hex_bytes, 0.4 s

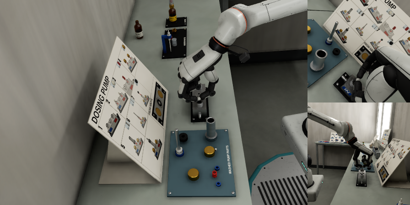R 51 729 829, -1 100 0, -98 -1 -18, 1, tips 24 49 154, 26 79 156, 9 64 89, -14 61 79, -31 60 72. Camera 793, -9 65 75, 99 14 0

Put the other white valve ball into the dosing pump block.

7F97EC84E800800800FFF800800800800800800800800800800800800800800800
